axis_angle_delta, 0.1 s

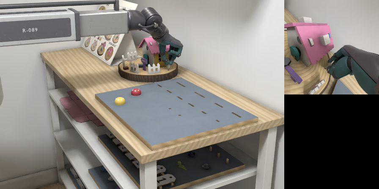R 791 23 67, 3 11 -99, 98 22 5, 4, tips 15 39 121, 23 62 123, 6 52 122, -8 30 66, -17 31 58. Base. Camera 16 -1266 505, 42 83 -36, 89 -46 -3

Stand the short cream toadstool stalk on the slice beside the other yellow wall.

position: 0.0 0.0 -0.3; gripper: 0.0; thumb: 0.1 0.5 -0.2; index: -0.1 -0.5 -0.1; middle: 0.0 0.0 0.0; ring: 0.0 0.0 -0.1; little: 0.1 0.0 0.1
base: 0.0 0.0 0.0
